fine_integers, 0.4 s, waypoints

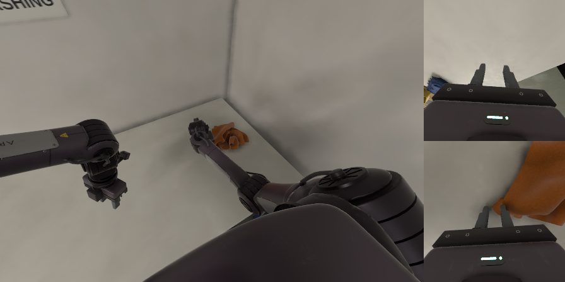R 603 -275 818, 16 -23 -96, -20 -96 19, 26. L 456 161 972, -3 31 -95, -79 -58 -17, 40. Base. Head -30 50. Camera 122 -38 1513, 55 -32 -77, -50 -87 0
60323,-27509,81775,29031,-2721,2742,2567,45616,16082,97197,-25642,12577,2369,4017,0,0,0,-5240,8715

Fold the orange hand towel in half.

60277,-27955,81492,28581,-2581,2612,2011,45648,16027,97199,-25634,12575,2379,4017,-6,15,-3,-5227,8718
